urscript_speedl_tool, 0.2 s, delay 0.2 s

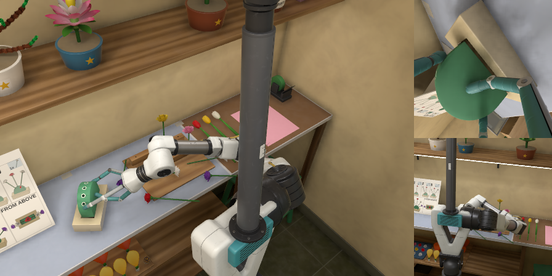R -340 1084 782, -81 58 -11, 32 28 -90, 96, tips 0 -70 201, -17 -12 179, -61 36 200. Base. Camera 1152, 3 70 72, 100 -5 0

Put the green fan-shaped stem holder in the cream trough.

speedl(in_tool([0.014, 0.003, 0.011, 0.00, 0.00, 0.00]), a=5)
rq_move(138)
set_thumb([0.000, 0.000, 0.000])
set_index([0.000, 0.000, 0.000])
set_middle([0.000, 0.000, 0.000])
set_base([0.000, 0.000, 0.00])
